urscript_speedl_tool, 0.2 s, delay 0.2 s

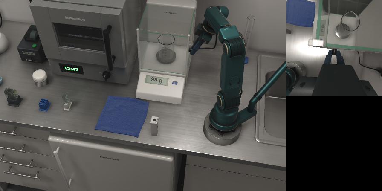R 169 1097 1143, -35 92 15, 21 -8 97, 15. Camera 1299, -3 77 64, 100 3 0

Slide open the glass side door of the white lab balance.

speedl(in_tool([-0.007, 0.163, 0.013, 0.00, 0.00, 0.00]), a=5)
rq_move(219)
